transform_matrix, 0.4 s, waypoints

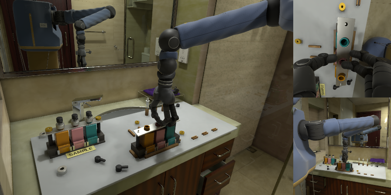R 685 -336 932, 1 0 -100, -99 15 -1, 20, tips 0 -24 159, 15 29 164, -15 8 154. Base. Camera 192 242 1348, 67 -65 -37, -68 -73 6
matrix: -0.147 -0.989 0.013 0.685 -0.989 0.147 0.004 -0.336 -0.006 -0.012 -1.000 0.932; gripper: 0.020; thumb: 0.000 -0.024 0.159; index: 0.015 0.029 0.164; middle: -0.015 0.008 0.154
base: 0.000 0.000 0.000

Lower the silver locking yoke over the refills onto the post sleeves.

matrix: -0.139 -0.990 0.013 0.685 -0.990 0.139 0.005 -0.336 -0.006 -0.012 -1.000 0.932; gripper: 0.024; thumb: 0.000 -0.027 0.159; index: 0.015 0.031 0.164; middle: -0.015 0.011 0.155
